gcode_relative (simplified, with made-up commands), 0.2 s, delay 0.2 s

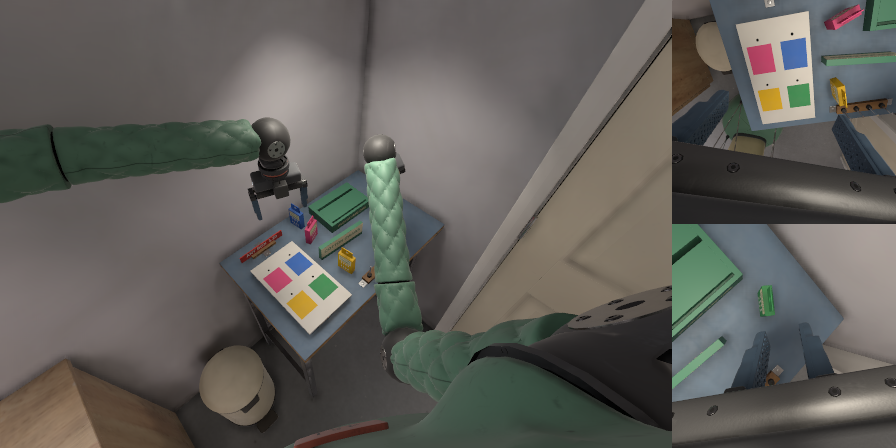R 766 -480 1016, 26 -40 -88, -18 -92 36, 32. L 700 -116 1107, 0 0 -100, 0 -100 0, 110. Base. Head -23 49. Camera 138 -32 1693, 60 -25 -76, -39 -92 0

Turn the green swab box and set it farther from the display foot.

T1 G91 G1 X15.4 Y-12.7 Z-31.9 A6.6 B4.0 C-2.3 S32.2
